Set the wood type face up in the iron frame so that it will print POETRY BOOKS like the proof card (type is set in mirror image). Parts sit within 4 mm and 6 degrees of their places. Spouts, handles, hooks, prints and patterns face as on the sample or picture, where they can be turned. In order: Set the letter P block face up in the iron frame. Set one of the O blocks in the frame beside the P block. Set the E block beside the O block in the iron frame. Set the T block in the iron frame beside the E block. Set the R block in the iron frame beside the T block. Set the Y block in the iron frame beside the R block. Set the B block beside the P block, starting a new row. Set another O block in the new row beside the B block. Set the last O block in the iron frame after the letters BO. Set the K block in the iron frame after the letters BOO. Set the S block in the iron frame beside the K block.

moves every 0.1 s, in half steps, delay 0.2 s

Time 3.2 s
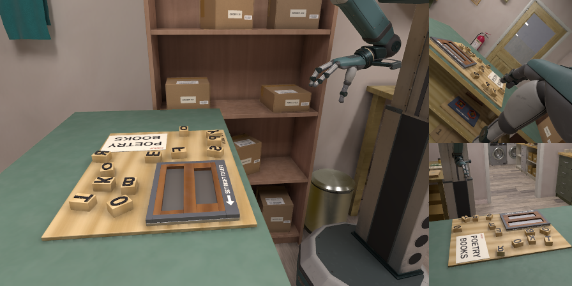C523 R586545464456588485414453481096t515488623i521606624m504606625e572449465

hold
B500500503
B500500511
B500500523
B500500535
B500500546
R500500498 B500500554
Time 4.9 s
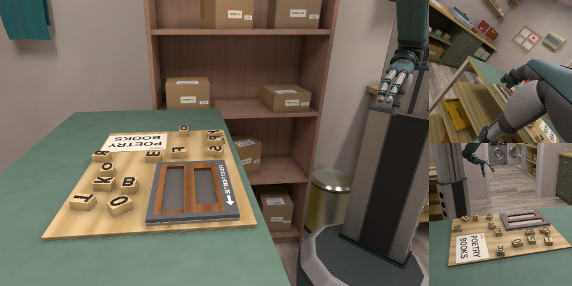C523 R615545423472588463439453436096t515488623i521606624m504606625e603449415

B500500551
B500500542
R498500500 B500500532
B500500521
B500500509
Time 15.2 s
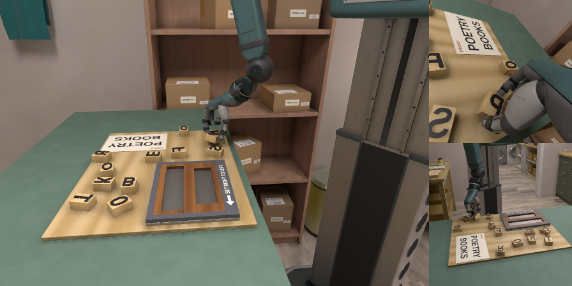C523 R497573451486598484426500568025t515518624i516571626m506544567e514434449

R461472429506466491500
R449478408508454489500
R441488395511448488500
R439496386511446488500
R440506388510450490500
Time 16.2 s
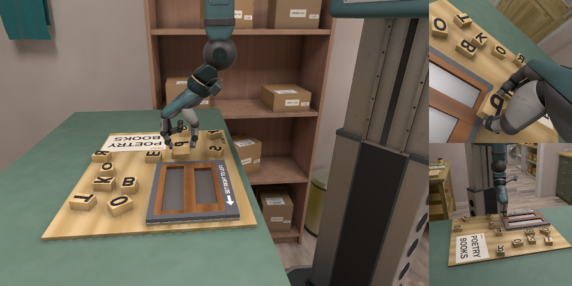C523 R475568409509600499400509503025t515518624i516571626m506544567e507425411

R495502485
hold
hold
hold
R502508500498502502500
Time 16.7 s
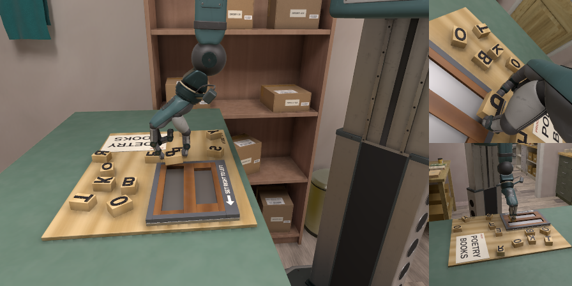C523 R472569403511599501401511495025t515518624i516571626m506544567e507426408

R504514501498504502500
R504520503
R502520502
R500516502
R498512502
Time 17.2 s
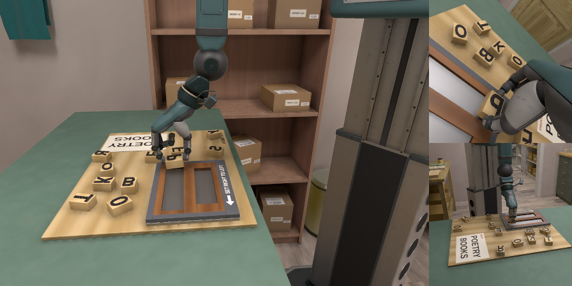C523 R473573404510599500401510497025t515518624i516571626m506544567e506430409

R496506501
R498504502
R502506500501500506500
R506508501499500514500
R506508501499500514500
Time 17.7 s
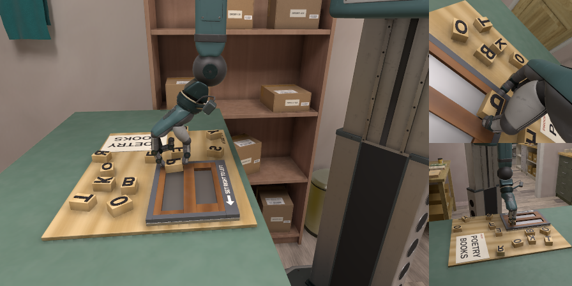C523 R472575404508600500400508497025t515518624i516571626m506544567e506432409

R504506503500500510500
R502504502501500506500
hold
hold
Rt501505500i500496499m500500499
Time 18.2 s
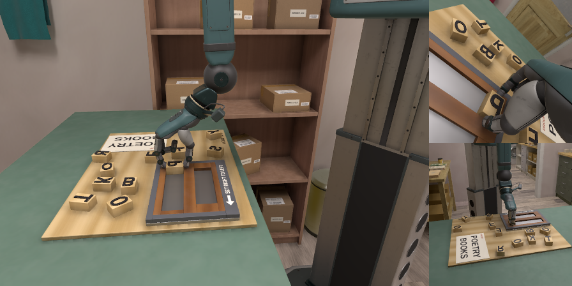C523 R473576404500600500400500497025t515518624i516571626m506544567e505436409

R500502500t500502500i500499500
R500500500t500499500i500501500m500500501
R500496500t500497500i500503500m500500501
R500490500t500495500i500505500
R500484498t500490500i500513500m500500503
R497478493502496500500t500494500i500511500m500500505
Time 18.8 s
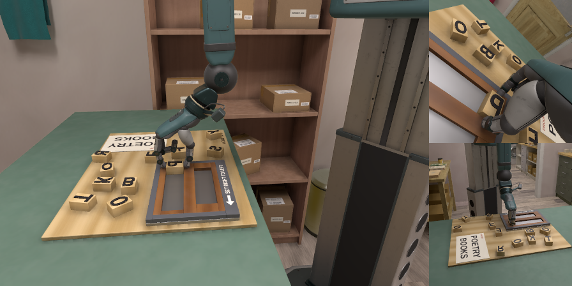C523 R472576404500600500400500497028t515515624i516573626m506544568e505435409

R491474486504492501500i500506500m500500505
R478476465508482502500
R466480442512470502500m500500502
R453486419517460505500t500501500
R444492401519452508500
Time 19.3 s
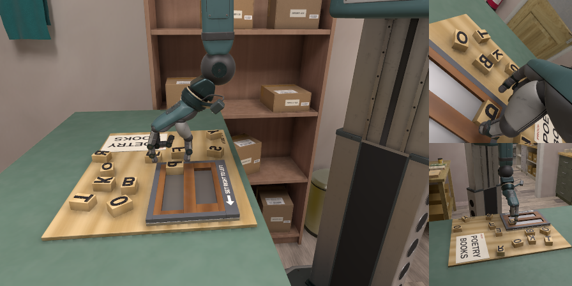C523 R469570399499600504401499486041t515509624i515584626m506544573e507429404

R444500399521452508500
R449508406519456508500
R457512420515464507500
R467514439511474506500
R478510457507482505500
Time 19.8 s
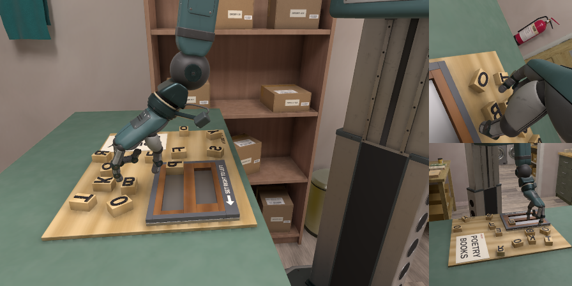C523 R454570375487597520415500447040t515510624i515584626m506544574e509434389

R489506473503488505500
R494502487502496502500
R499502496
hold
hold
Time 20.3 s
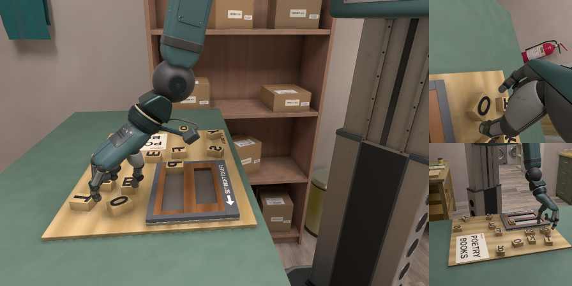C523 R449572367481596523422500437040t515510624i515584626m506544574e509438386

R502508498t500504500i500496500
R500516498
R500520500t500504500i500496500
R500520500t500504500i500495500
R500518500i500495500
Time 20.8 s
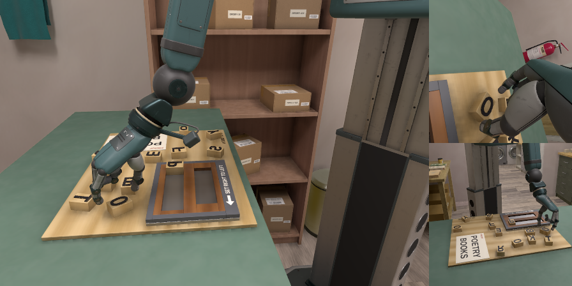C523 R450574367482596523422500437035t515513624i515581626m506544574e509440386

R500514498t500504500i500495500
R500510500t500504500i500494500
R500504500498502498500t500504500i500494500
R498500502491512494500t500504500i500494500
R498500502483524491500t500502500i500496499
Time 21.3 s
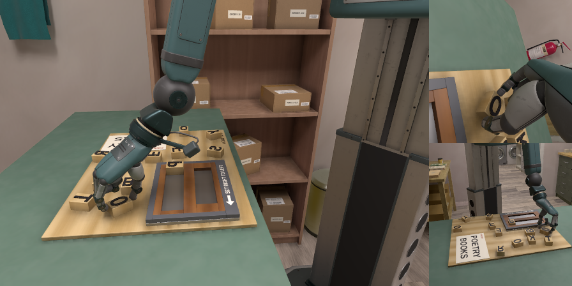C523 R450578367482596522422500437026t515518624i516573626m506544574e508444386

R497500504478534488500t500505499i500494498m500500497
R495500505472542484500
R495500505470546486500t501507499i501494499m500500497
R499502506469546490500m500500497
R501502506469544492500
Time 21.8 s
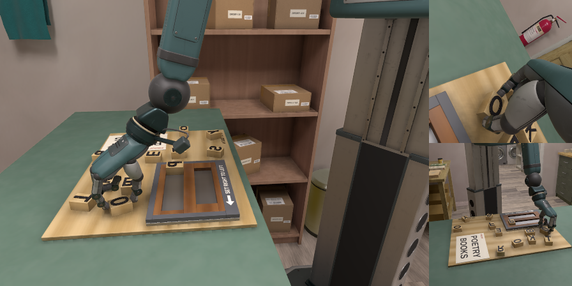C523 R449578367497600506407500463025t515518624i515571625m506544571e508444388

R501502506471542494500i500494499m500500497
R499502506474534497500
R499500504482524500500
R502490502490512500500
R502480502
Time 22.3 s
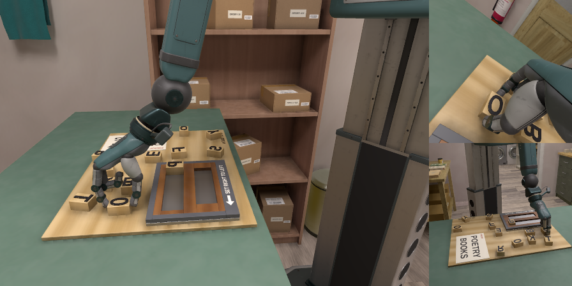C523 R449578367500598480400500499024t515518624i515571625m506544567e507445390

R500466502500500500500
R503458505
R513458517504498499500
R526464532509496496500
R543474549511494494500
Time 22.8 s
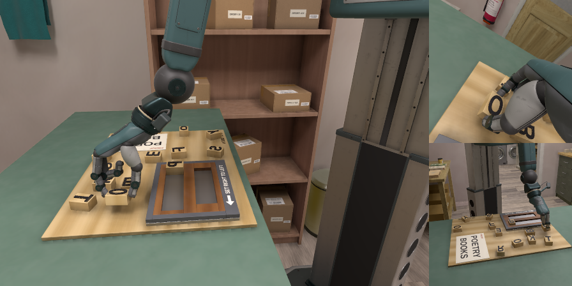C523 R450570369499598478400500503024t515518624i515571625m506544567e508435391

R558484566514492492500
R563498573516492493500
R561508573516494491500
R553514563512494490500
R541514551509496494500
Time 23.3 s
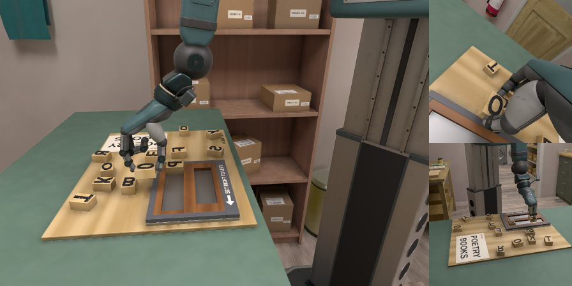C523 R464566385506599490400505497024t515518624i515571625m506544567e508426399

R528510534507498495500
R516508522505498497500
R508504512
hold
hold
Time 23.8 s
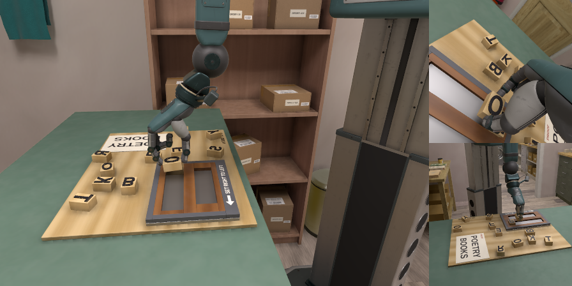C523 R473569395510599497401510495024t515518624i515571625m506544567e508426403

hold
R498506500500502500500
R498512500498504500500
R500518502
R502522502
R500518502
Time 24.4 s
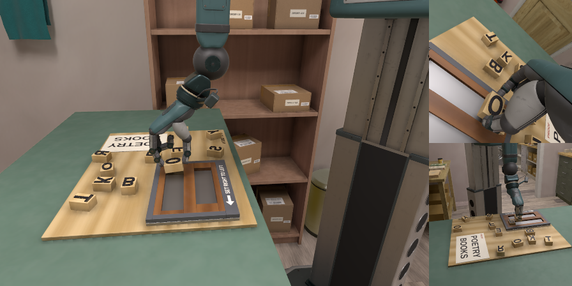C523 R473571395511599496401510496024t515518624i515571625m506544567e507429403

R498510502
R496506501t499506499m500501499
R498504502500500502500
R502506500500500508500
R506508501499500514500
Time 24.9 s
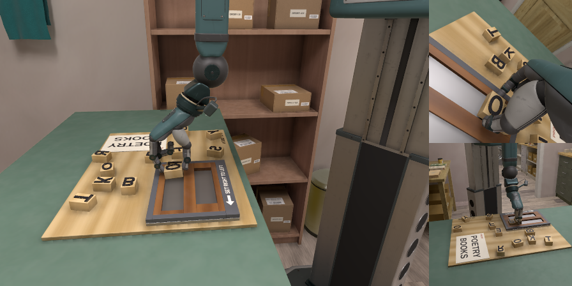C523 R473575396510599497401510496025t515518624i515571625m506544567e506432404

R506508503499500514500
R504506503500500510500
R502504500501500506500
hold
R500500500500500500500
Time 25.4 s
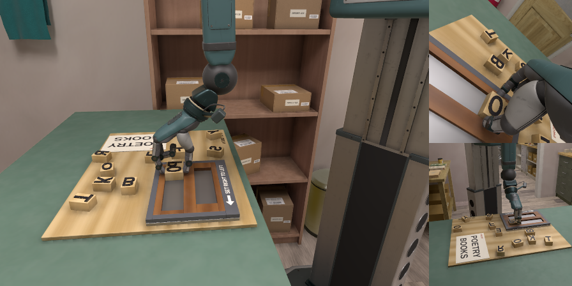C523 R473576396500600496400500496025t515518624i515571625m506545566e506436404

hold
Rt500505500i500496500
R500500500t500502500i500499500
R500502500t500499500i500501500
R500500500t500497500i500503500
R500496500t500495500i500505500
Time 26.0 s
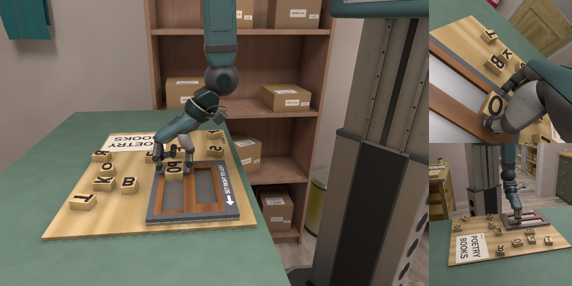C523 R473576396500600496400500496026t515518624i515572626m506545566e506436404

R500490500t500490500i500512500m500499504
R500484502t500494500m500499505
R497478506i500506500m500500505
R491474515502502500500m500500504
R477476534504502501500t501500500
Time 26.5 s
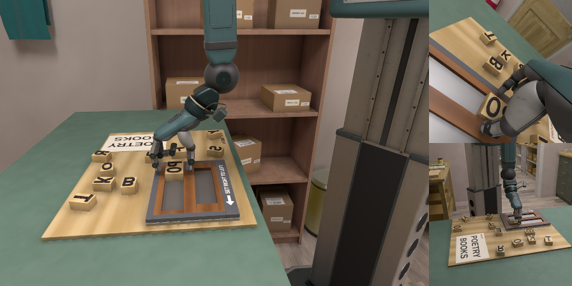C523 R473574397500600496400500496040t514509624i515584626m506544570e506432404

R463484556508504500500m500500502
R451492574508504500500
R445500581510504500500
R451506574510504500500
R462510560
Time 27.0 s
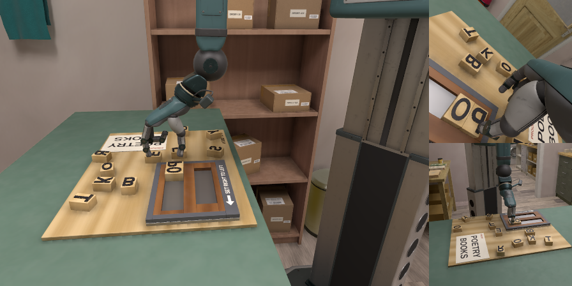C523 R464569410500600502400500499040t515509624i515584626m506544574e506430414

R476510540506502501500
R485506526
R493502513
hold
hold
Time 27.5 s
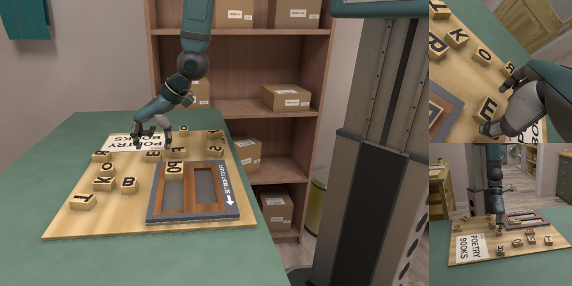C523 R456572422500600507400500501040t515509624i515584626m506544574e506433420

hold
R500508502t500505500i501496500
R500518502
R500522500i500496500
R500522500t500504500i500495500
R500518500i500495500
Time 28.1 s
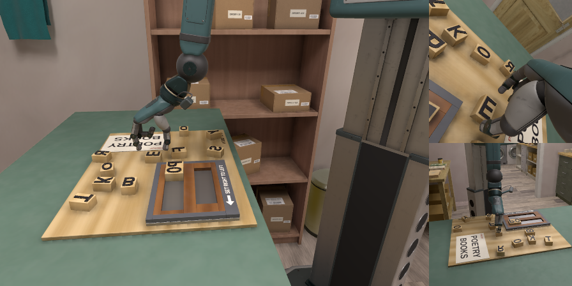C523 R456574422500600507400500501035t515513624i516581626m506544574e506436420

R500514500t500503500i500495500
R500508500t500504500i500494500
R500504500498502500500t500504500i500494500
R500502500492512500500t500504500i500494500
R502502502484524501500t500502499i500497499
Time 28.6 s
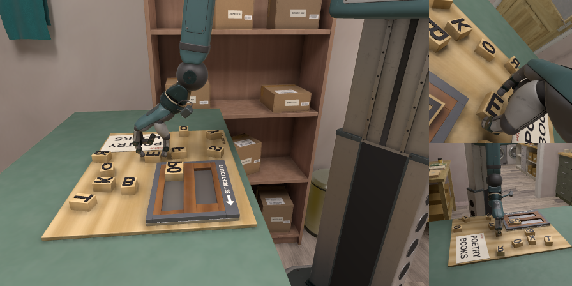C523 R456578422500600507400500501026t515518624i515573626m506544574e505439420

R501502504475534503500t500505499i500494498m500500497
R503502507470542506500
R503502507470544508500t501506499m500500497
R503502507469542510500m500500497
R503502505475534511500
